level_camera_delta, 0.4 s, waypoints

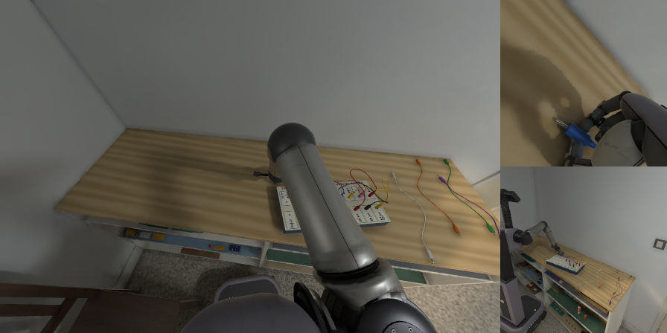R 130 675 448, 0 100 0, 42 0 91, 6, tips 14 25 89, 15 50 91, 6 37 53, -9 36 47. Base. Head -8 52. Camera 674, 0 79 61, 100 0 0

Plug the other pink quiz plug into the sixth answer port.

R500500500500500500513t499492500i498512500m500499508r501498507 B500500500
